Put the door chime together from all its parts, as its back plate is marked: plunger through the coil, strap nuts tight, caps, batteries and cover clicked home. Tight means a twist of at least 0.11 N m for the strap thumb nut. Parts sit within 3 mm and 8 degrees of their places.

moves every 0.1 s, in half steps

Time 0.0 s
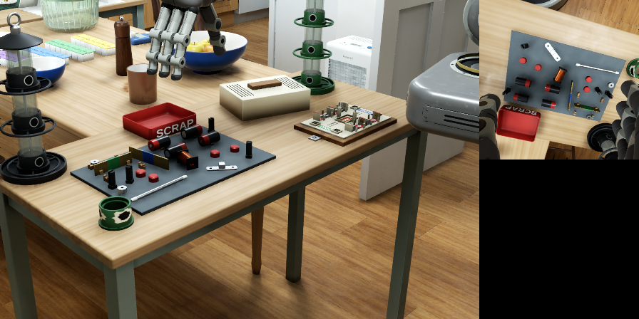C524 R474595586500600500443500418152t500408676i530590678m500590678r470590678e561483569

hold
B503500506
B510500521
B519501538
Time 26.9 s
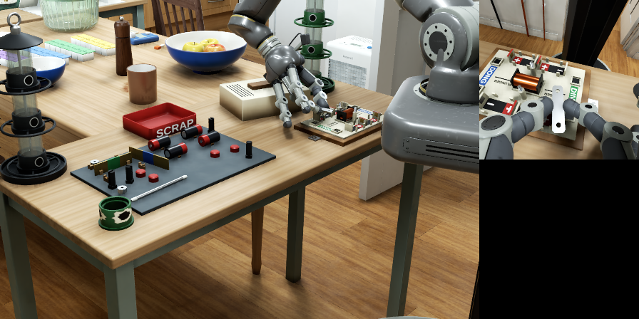C524 R547643647562564454444496418011t500480676i530603672m500515678r470612668e549531625

R497500512
hold
hold
R498502501503498501500
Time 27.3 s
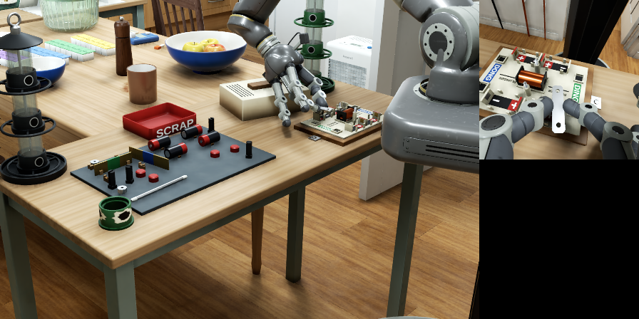C524 R546643650562564454444496418011t500480676i530603672m500515678r470612668e549532625

R496506502
R496506502500500500500
R498506501
R500506500t500505498i500499500m500493497
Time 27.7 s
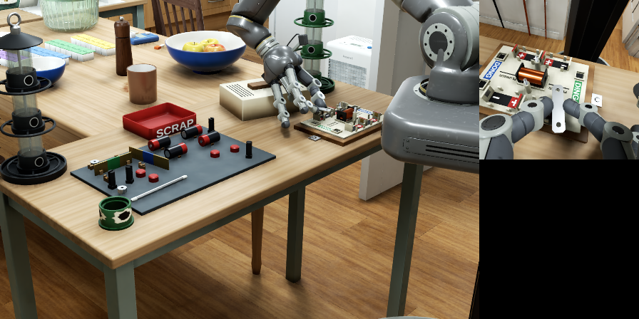C524 R546644650562564455444496417011t500480676i530603672m500515678r470612668e549533625

R500508500t500506498i500497501m500491497r500499500
R500510500t500507497i500495502m500490496r500498501
R500510500t500508497i500495503m500488495r500498501
R500508500i500496502m500487495
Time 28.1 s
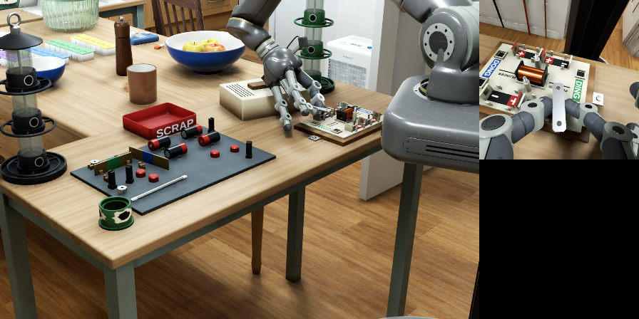C524 R546646650562564455444496417010t500481675i530599674m500515678r470605672e548534626

R500506500i500497502m500489496r500503498
R500506500t500506498i500497501m500491497
Rm500490496
Rt500507497m500488495
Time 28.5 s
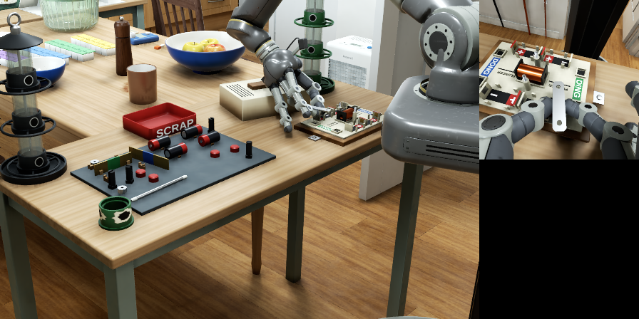C524 R545647650562564455444496417009t500482675i530594676m500514677r470605672e548534626

Rt500508497m500487495
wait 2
R504478498502504504500
R509452500505512506500
R524438504514532516500m500488495r500503498
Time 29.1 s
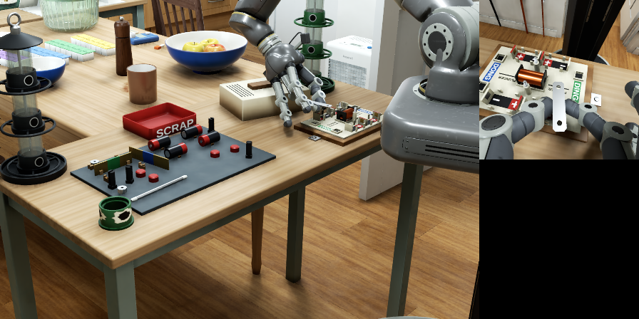C524 R546644650560566454442496419009t500482675i530594676m500514677r470605672e551529625

R541438507521554526500t500506498m500490496
R557448509528564527500t500507497m500488495
R563462508533566524500t500508497m500487494
R562476506536568521500
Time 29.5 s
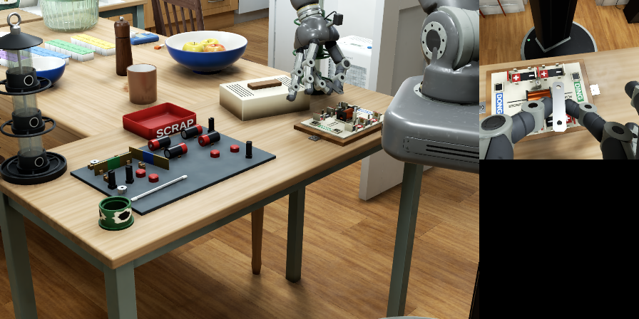C524 R557631652522585452412496453009t500482675i530594676m500514677r470605672e573508618

R564484505539568517500m500487495
R564492505541566512500
R560496505542566505500
R560498505541566498500
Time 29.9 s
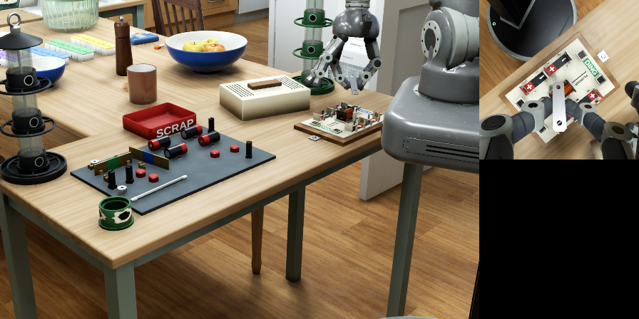C524 R570630653495597477400495502009t500482675i530594676m500514677r470605672e587492601

R559502503541564494500
R554508503538560491500
R548510504533554487500
R542516505528546485500
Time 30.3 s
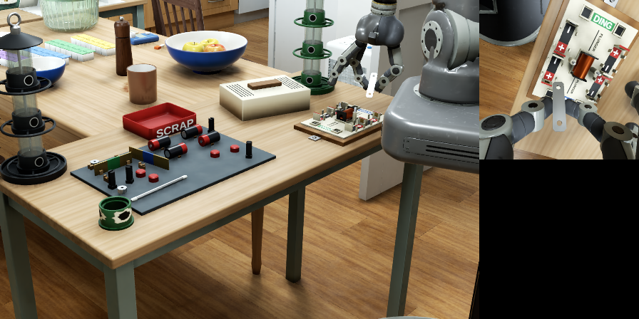C524 R582631655497600508412494547009t500482675i530594676m500514677r470605672e589486587

R533524505522538485500
R527530505517534485500
R520534506516528486500
R511538504510516489500
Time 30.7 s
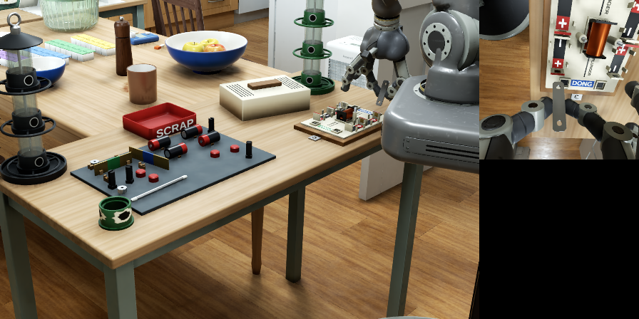C524 R589637656511597521428493569009t500482675i530594676m500514677r470605672e581487588

R504536500504506494500
R501522502
R501508502501500497500t500506498m500489496
Rt500503499m500493498
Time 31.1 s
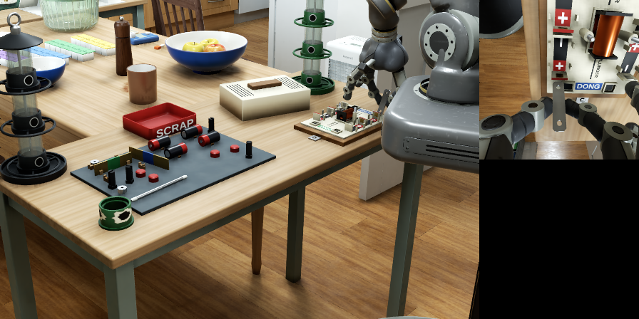C524 R590643656514596522430494571009t500482675i530594676m500514677r470605672e576490592

Ri500503499m500495498r500505497
Rt500503499i500505498r500506496
Ri500506497
R495498498i500505498r500503498
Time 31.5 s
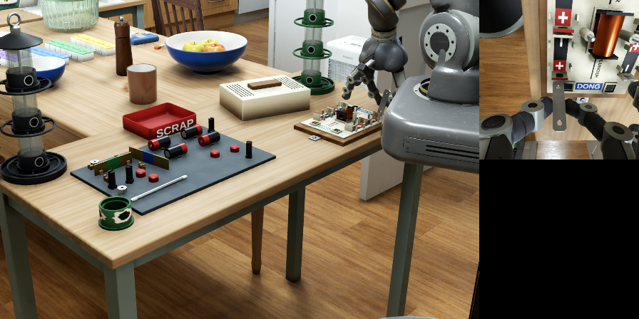C524 R590643656515596522430494571010t500481675i530599674m500515678r470610669e575490592

R491500495
R492498493
R491492491
R489488490
